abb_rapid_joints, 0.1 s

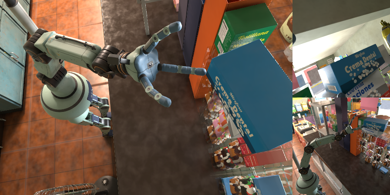R joints 37 18 57 -1 -17 154, 585 -412 1735, 71 -50 49, 6 -65 -76, 142, tips 0 -83 146, 72 42 146, -72 42 146. Torso joints 321. Camera 516 -620 2121, -3 37 -93, 98 -15 -10
MoveAbsJ [36.9,18.2,56.6,-0.9,-17.2,153.8], vmax, fine, tool0;
g_MoveTo 142.1;
Set_thumb [0.0,-83.2,146.4];
Set_index [72.0,41.9,146.2];
Set_middle [-72.4,42.3,145.7];
Set_torso [321.0];

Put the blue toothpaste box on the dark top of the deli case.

MoveAbsJ [38.0,18.0,57.3,0.3,-18.1,152.4], vmax, fine, tool0;
Set_thumb [0.0,-83.3,146.3];
Set_index [72.6,41.2,145.9];
Set_middle [-67.5,39.1,147.3];
